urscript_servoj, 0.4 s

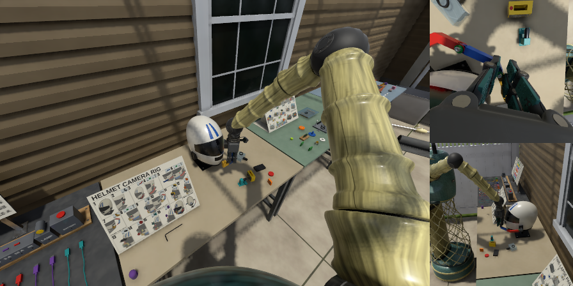R joints 120 25 18 96 -52 -37 -42, 775 -293 984, 1 0 -100, -97 25 -1, 16. Torso joints 827. Base. Head -15 40. Camera 132 -22 1685, 74 -20 -64, -26 -97 0
servoj([2.0980, 0.4389, 0.3152, 1.6726, -0.9103, -0.6436, -0.7385])
rq_move(218)
set_torso([0.827])
set_base([0.000, 0.000, 0.0000])
set_head([-0.2579, 0.6991])

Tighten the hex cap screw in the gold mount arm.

servoj([2.0289, 0.5429, 0.4724, 1.6375, -1.0788, -0.7641, -1.5459])
set_base([0.000, 0.000, -0.0002])
